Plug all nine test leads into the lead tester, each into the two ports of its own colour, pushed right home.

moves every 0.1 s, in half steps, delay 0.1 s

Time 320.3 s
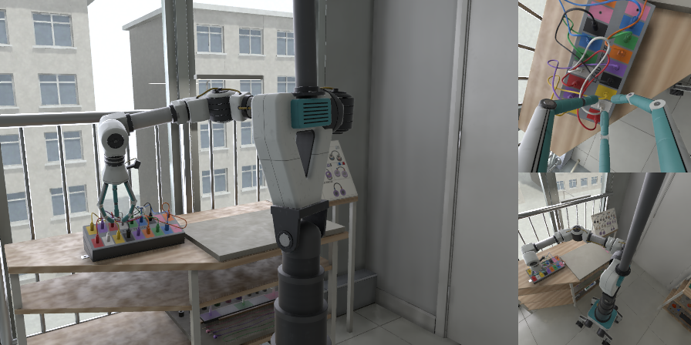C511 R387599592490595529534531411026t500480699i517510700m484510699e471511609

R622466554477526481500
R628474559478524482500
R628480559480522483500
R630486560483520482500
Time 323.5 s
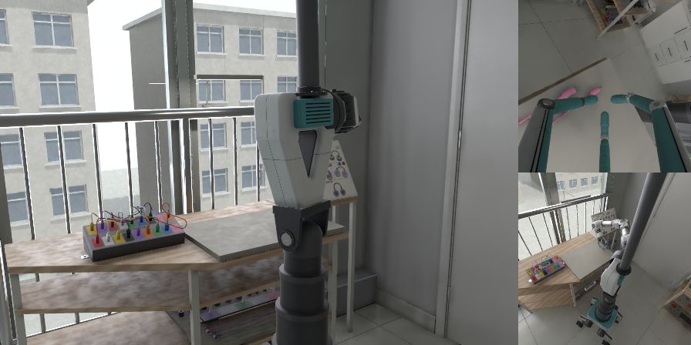C511 R550615669538571441448464423026t500480699i517510700m483510699e579524653

R521522501
hold
R504504498
hold
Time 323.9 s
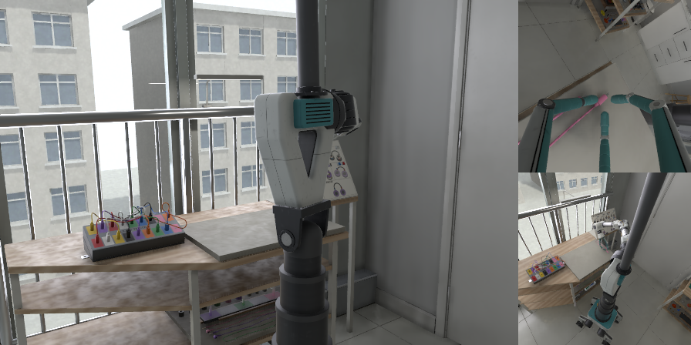C511 R554619670539570440447464423026t500480699i517510700m483510699e579526653

hold
R499496497
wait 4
R498496496
hold
hold
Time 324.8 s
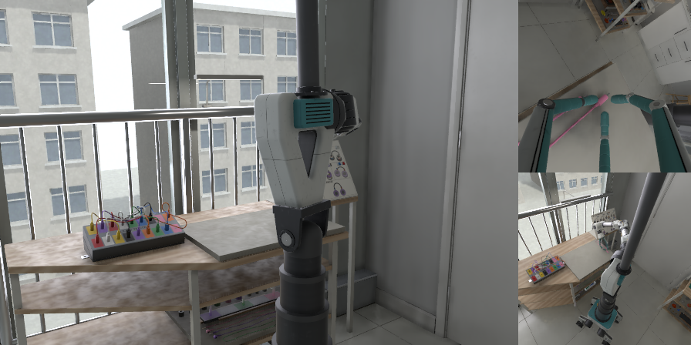C511 R554619670539570441447464423026t500480699i517510700m483510699e579526653

R504498493500508500500i498499499
R509502489498514499500t500503499i494497498m505497499
R514508485497522498500t500501500i499499500m501499500
R515514483497524498500t500501500i499499500m502499500
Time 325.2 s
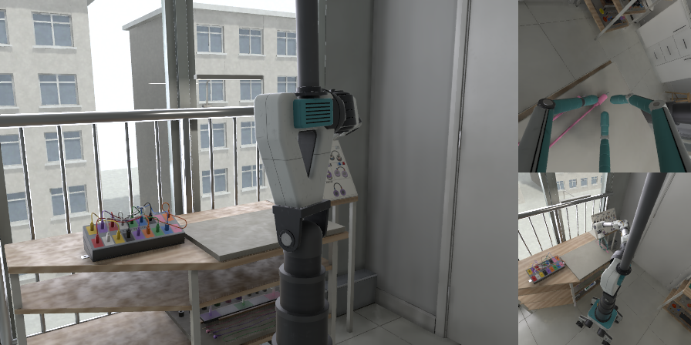C511 R554619670537570439445464425023t500481699i514508699m484509699e580526653

R512518484497520498500t500503500i497498499m503498499
R508520486t500499500i500500501m500500501
R506520490t500502499i497498499m504498499
R503516492t500500501i503502501m498501501
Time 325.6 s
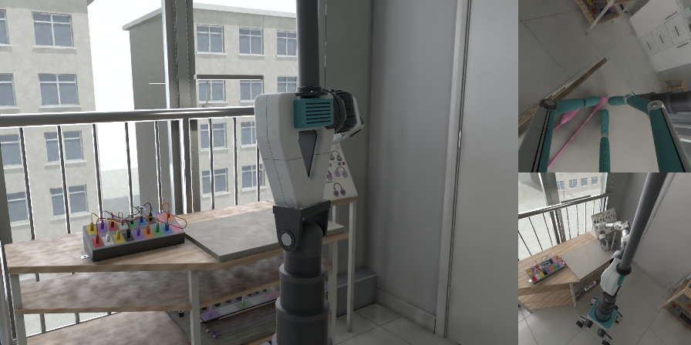C511 R556622667531569434436464432017t500483699i512507698m487507699e582528652

hold
hold
hold
Rt500505500i496498500m504497500
hold
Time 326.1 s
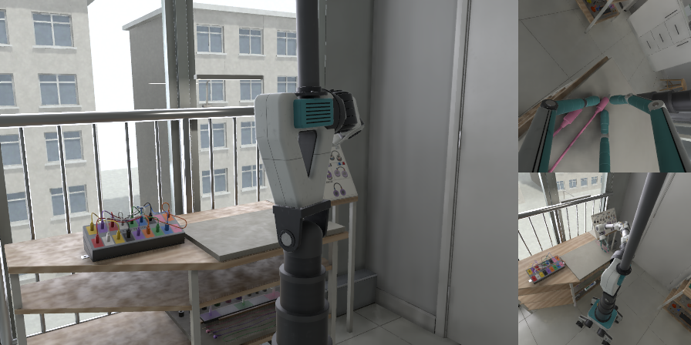C511 R556624667531569434436464433020t500484699i515508699m486508700e581529652

Rt500505500i496498500m504497500
Rt500501499m502499499
Rt500504498i496498498m506497497
hold
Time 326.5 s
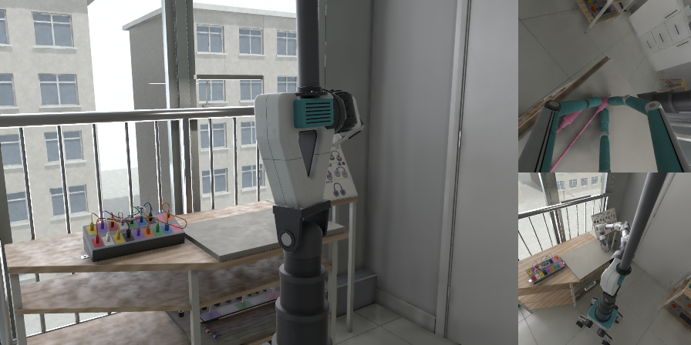C511 R556624667531569434436464433012t500487699i510506699m489507700e581529652

Rt500505499i497498498m505496498
Ri498499500m503495499
Rm503494499
hold
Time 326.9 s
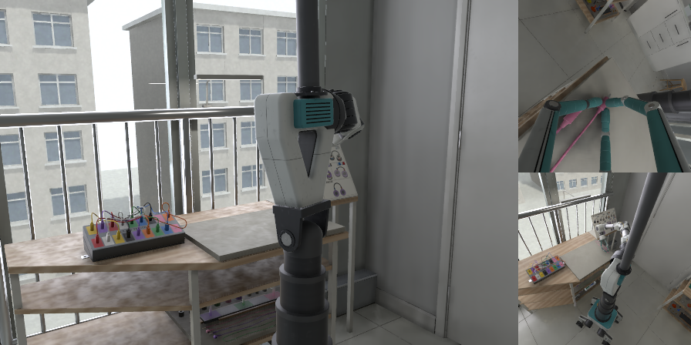C511 R556624667531569434436464433008t500489699i507504697m490508699e581529652

hold
R493490493502498501500
R484482488502494501500
R466472479500484500500
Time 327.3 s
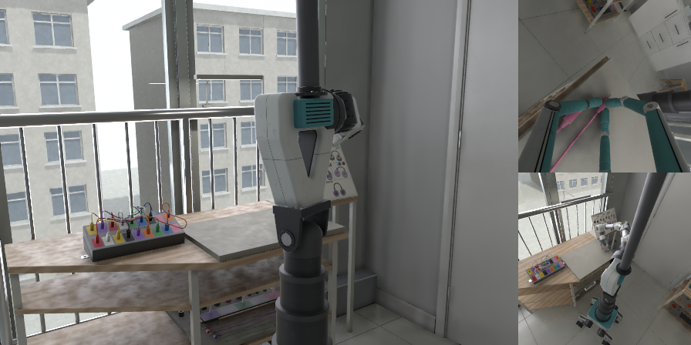C511 R556624667531569434436464432008t500489699i506504698m489507699e582529652

R449468468500472500500
R431470459500462500500
R419474452501454498500e447488514
R409476446500452500500e430490518
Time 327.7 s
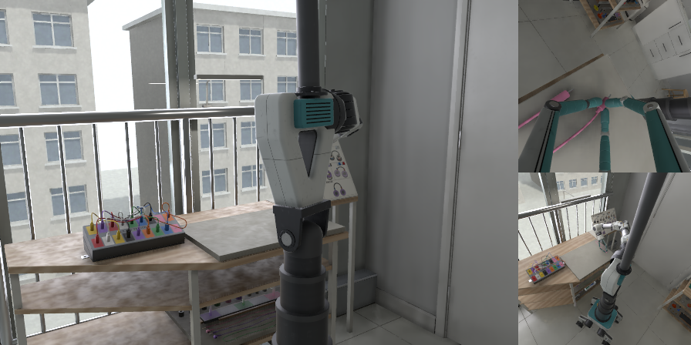C511 R549620663539569439445464425008t500489699i506504698m489507699e579527653

R400478440500450500500
R393482433500450500500
R386484429500450500500
R378488424500452500500
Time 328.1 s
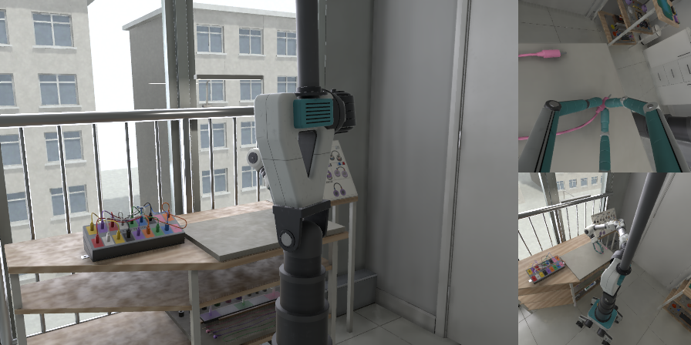C511 R533617654556569454471464411008t500489699i506504698m489507699e563526656

R374488422500452500500
R371490420500452500500e359498495
R374492419500452500500e349488486
R374494419500454500500e348492476
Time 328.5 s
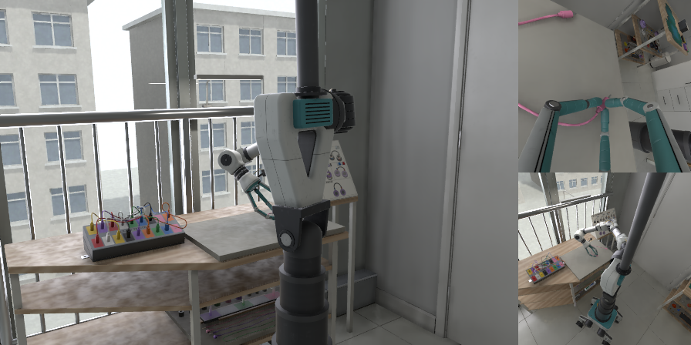C511 R516616644566569469493464407008t500489699i506504698m489507699e548526656

R375496417500454500500e348496464
R375500417499454502500e344490452
R375500417500454500500e342488440
R376502418500452500500
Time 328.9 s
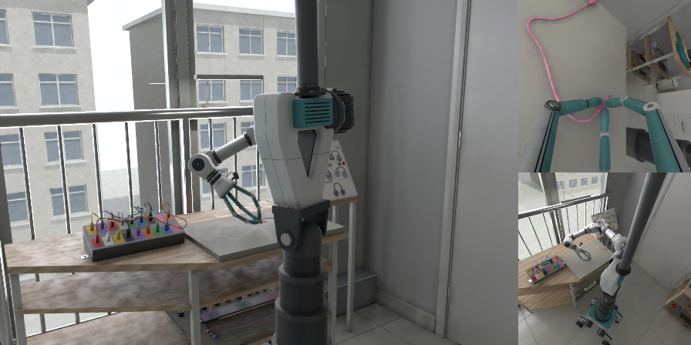C511 R495615632572568487518464409008t500489699i506504698m489507699e522525651

R378504420502452501500
R383506423501450503500
R391508425501450503500
R401508429499450502500
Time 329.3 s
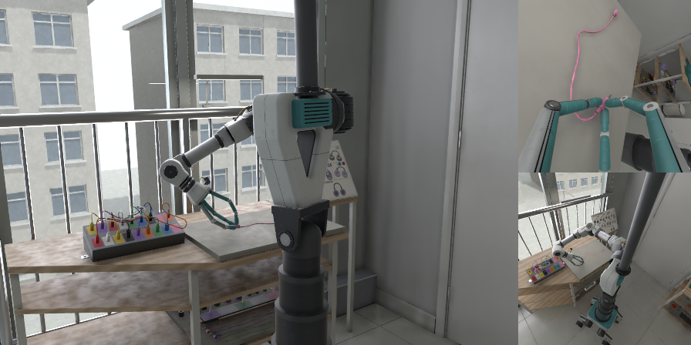C511 R475616620573568507542464417008t500489699i506504698m489507699e498524638

R407510433500450500500
R418514439500452500500
R428516446502454501500
R443518455502464501500
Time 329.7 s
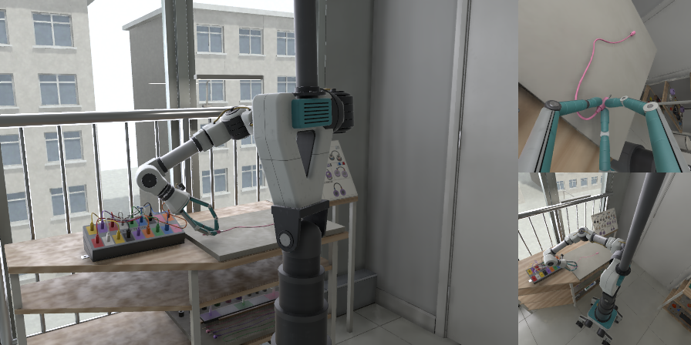C511 R459618611568568527564463432008t500489699i506504698m489507699e482526623

R454518464501474503500
R467518477499484502500
R479514485
hold
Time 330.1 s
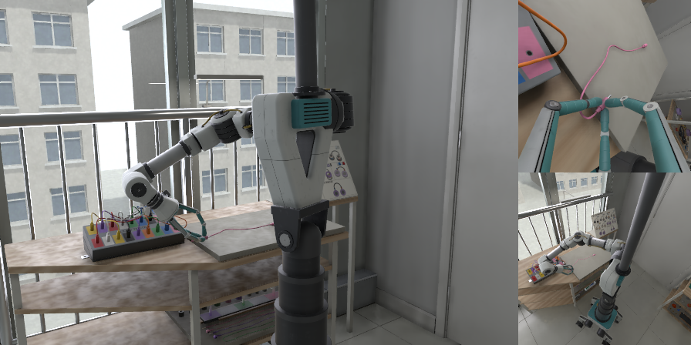C511 R450621605562569538575464444008t500489699i506504698m489507699e475528613

hold
hold
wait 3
R501500498
R501500498501500498500
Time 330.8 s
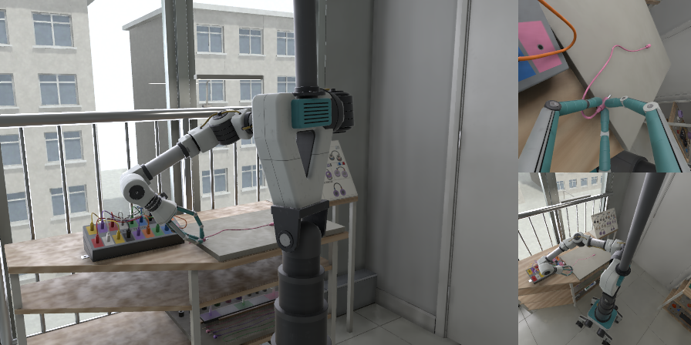C511 R449623605561569539576464445008t500489699i506504698m489507699e474529612

hold
hold
R501498498
hold
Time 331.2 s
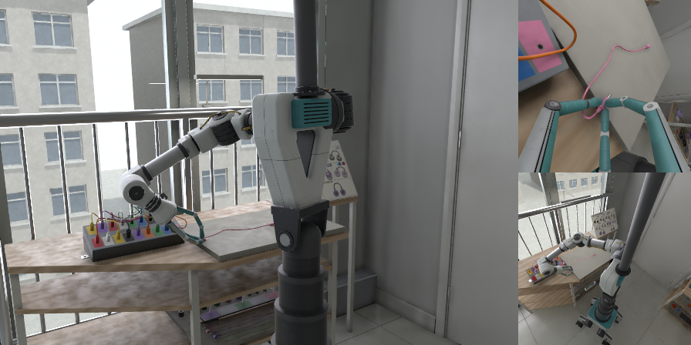C511 R449623605562568539575463445008t500489699i506504698m489507699e474529612

hold
R499504497t500507498i496497498m510491496
R499510497t500510497i492495497m513488494
R499512497i492495497
R499510497t500508497i495497498m510491495
R500508496505500496500t500502499i499500500m503497499
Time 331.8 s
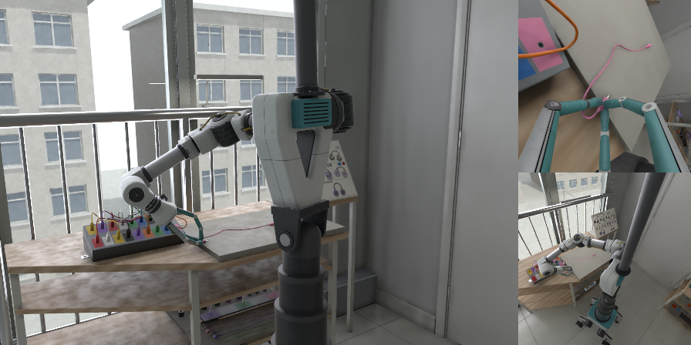C511 R449624605562568539575463445005t500489699i503502697m490506699e474530611

R499510494508500491500t500499500i501501500m499501500
R499514494510500485500t500498500i502501500m498501500
R497516493511500483500t500498500i501501500m497500500
R499516494511500483500t500498500i501500500m497500500
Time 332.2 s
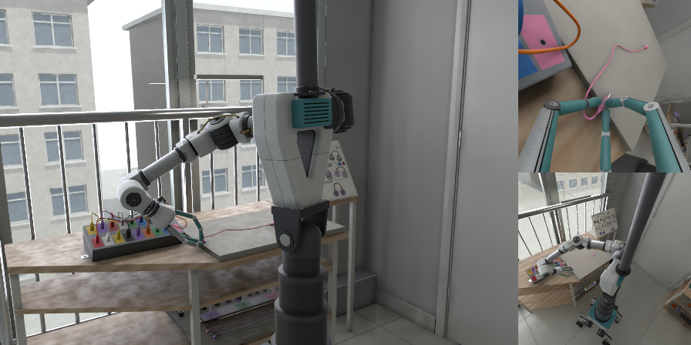C511 R449625605565564541574462444009t500487699i506504697m490508699e472533607

R499512494511500483500
R500508496i497498499
Ri495498499
Ri494497499
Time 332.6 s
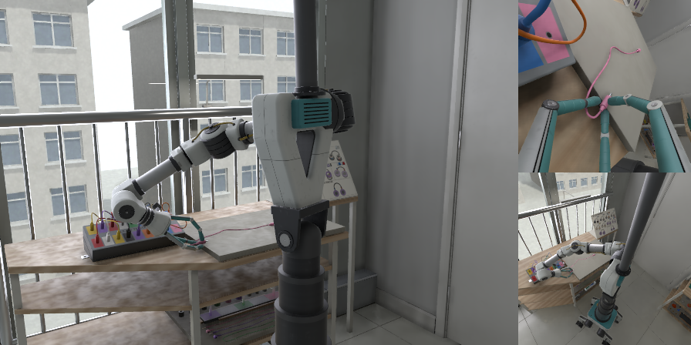C511 R449627604571555544569459441016t500485699i511506698m487508699e469539598

Ri493496499
Rt500502500i502500501m502498500
Rt500504500i503501501m504497500
Rt500504500i503501501
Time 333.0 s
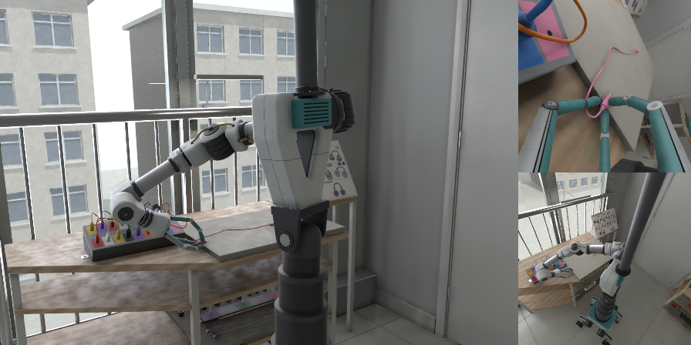C511 R449627604571555545569458441016t500486699i511508698m487508699e469539597

Rt500504500i502500501m504498500
Rt500504500m504498500
Rt500499500m504497500
Rt500504499i495496499m505497498
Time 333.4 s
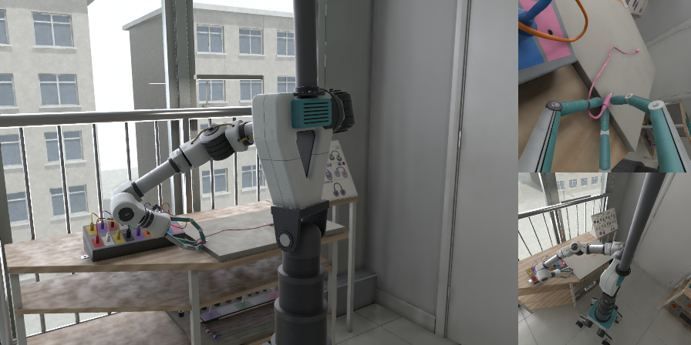C511 R449627604571555545569458441012t500490700i514509699m491506700e469539597

Rt500509497i489493496m510493495
Rt500510497i488492496m512493495
R501500498t500508497i490493496m510494496
hold
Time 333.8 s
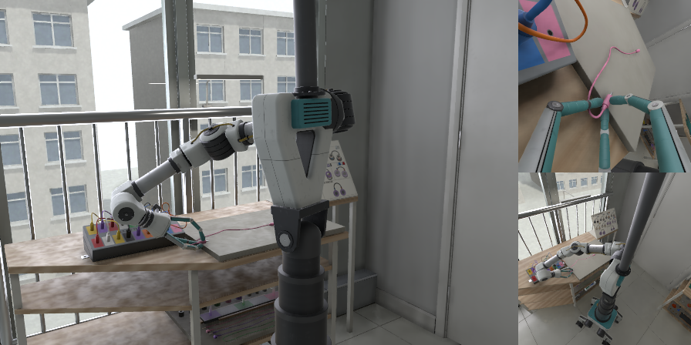C511 R449627604571555545569458441009t500491699i514509699m493504699e469539597

R501500498
Rt500508497i488492496m511494495
Rt500510497i487492496m512493495
Rt500511496i485491495m513492494
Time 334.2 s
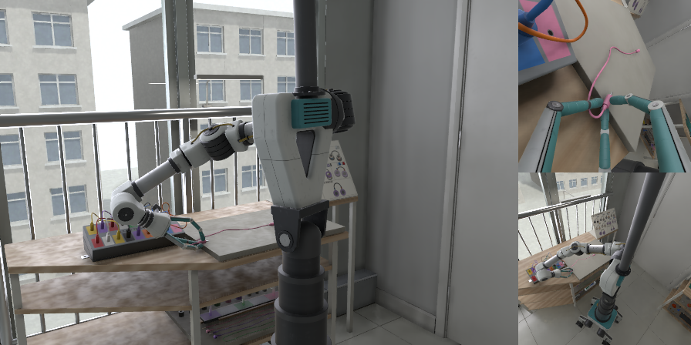C511 R449627604571555545569458441009t500492699i514509699m493504699e469539597

R501492498t500512495i483489493m516490493
R501482498501500503500t500513495i482489493
R500464500498502511500m517490492
R499444502496504518500t500508497i488492495m511493495
